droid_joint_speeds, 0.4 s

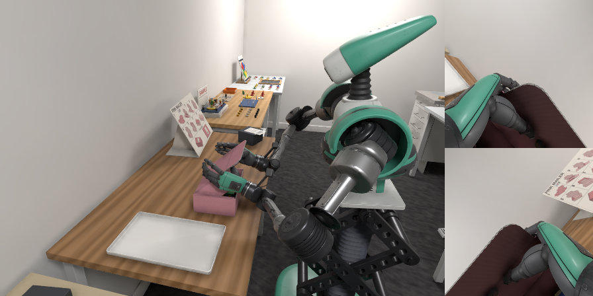R joints 59 48 -99 114 110 75 24, 497 -55 967, 63 75 21, 70 -66 28, 87, tips 15 -4 125, 21 94 127, 4 100 125, -12 97 122, -27 102 103. L joints 49 49 -89 115 107 70 23, 494 57 970, 63 -75 22, -70 -67 -25, 95, tips 14 7 124, 21 -101 126, 4 -104 125, -12 -100 122, -28 -103 103. Torso joints 242. Base. Camera 253 954 1437, 23 -89 -40, -97 -25 1

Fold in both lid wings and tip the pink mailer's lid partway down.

[0.17, 0.38, 0.04, 0.18, 0.24, -0.29, 0.13, 0.15, -0.001, 0.004, 0.000, -0.001, -0.002, 0.001, 0.000, 0.000, 0.000, 0.000, 0.000, 0.000, 0.001, -0.014, 0.008, 0.09, 0.37, 0.12, 0.18, 0.28, -0.28, 0.09, 0.10, 0.001, -0.006, 0.000, -0.001, 0.002, 0.001, 0.000, 0.003, 0.000, 0.000, 0.003, 0.000, 0.001, 0.012, 0.007, 0.001, 0.000, 0.000, 0.000]
